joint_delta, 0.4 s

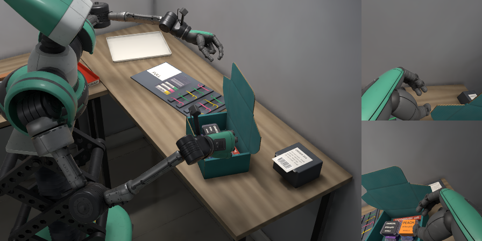R joints 35 32 0 102 75 -77 32, 559 -184 229, -6 82 -57, 100 7 0, 24, tips 15 27 124, 24 66 125, 6 66 125, -10 41 66, -22 39 59. L joints 40 78 -28 117 59 -39 94, 579 258 254, 42 -71 -57, -86 -52 1, 23, tips 15 -28 124, 23 -66 126, 6 -67 125, -10 -40 66, -22 -39 60. Torso joints 223. Base. Camera 432 -1272 1120, 1 80 -61, 100 -1 0

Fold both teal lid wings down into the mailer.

R498501503500503500498501t500500501i500500500m500500500r500499500l500500500 L502498500503495495504500t500500500i500500500m500500500l500500500 B494495483
